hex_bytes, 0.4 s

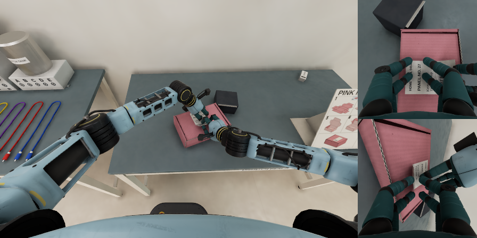R 129 545 354, -24 63 74, -19 -78 60, 8, tips 19 -13 131, 19 11 131, -19 10 131, -19 -13 131. L 115 560 435, 50 84 21, 36 2 -93, 20, tips 19 18 131, 19 -18 131, -19 -18 130, -19 18 131. Base. Head 0 55. Camera 1462, 0 82 57, 100 0 0

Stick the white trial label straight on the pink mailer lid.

7F67E47E6800800800DA98007EA8038008268008008278008007E48017FE8038047F77F8808D2A8008008008008008008008008008007FE814800800800800800
